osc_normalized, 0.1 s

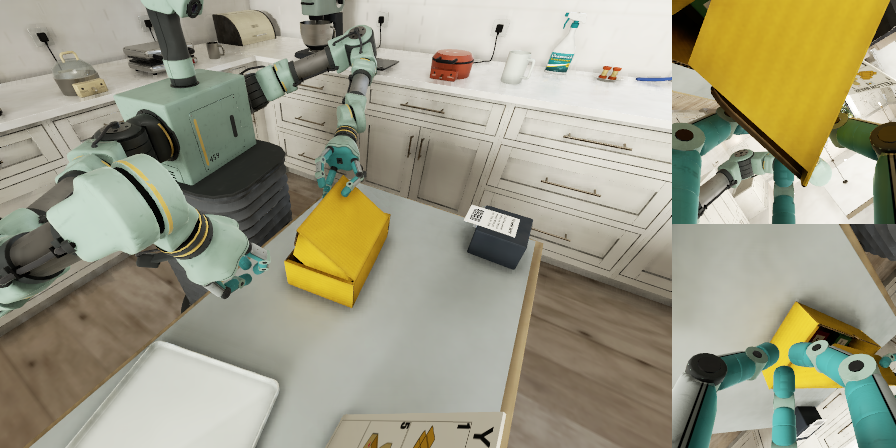R 450 -334 176, -1 47 -88, -2 88 47, 10, tips 0 -13 147, 11 6 146, -11 7 146. L 460 -50 165, 20 -92 -34, 98 20 5, 44, tips 0 32 146, 25 -14 146, -25 -15 147. Base. Camera 726 -570 555, -34 69 -64, 90 44 -1

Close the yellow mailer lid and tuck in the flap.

[0.000, 0.000, 0.000, 0.000, 0.000, 0.000, 0.85, 0.000, 0.000, 0.000, 0.000, 0.000, 0.000, 0.000, 0.000, 0.000, 0.002, 0.003, 0.000, 0.004, -0.004, -0.001, 0.56, 0.000, -0.024, -0.005, -0.031, 0.015, -0.006, 0.029, 0.016, -0.010, 0.000, 0.000, 0.000]
